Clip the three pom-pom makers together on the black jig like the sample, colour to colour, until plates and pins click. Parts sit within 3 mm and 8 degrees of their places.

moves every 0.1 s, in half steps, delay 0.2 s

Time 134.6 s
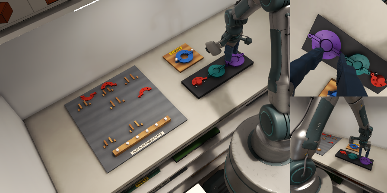C552 R571750495501600506438505422040e583617427

R356498487507488504500
R354498486509490505505
R354498486508490507500
R354498486508488507515
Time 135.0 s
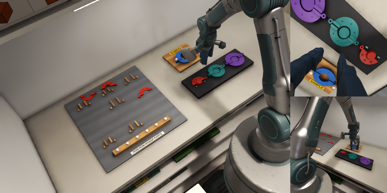C552 R541750493499599511445509417040e570618425

R355496489508488507500
R355498489507488506511
R355498489507488506500
R355498489507488506510
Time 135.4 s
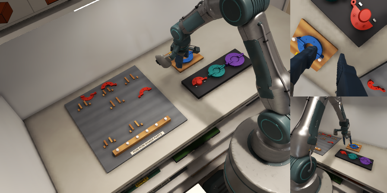C552 R510750490495598517451512414060e557621423

R353498488508488507500
R353498488508488509506
R355498489508488509500
R355498491508490507500
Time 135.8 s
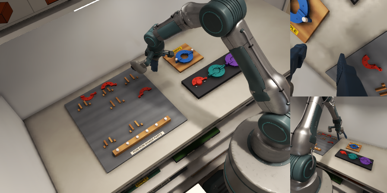C552 R479750488490597521458515410081e542628422

R355498489507490506500
R355498489506488508500
R357496491508488509500
R361496491508488509500
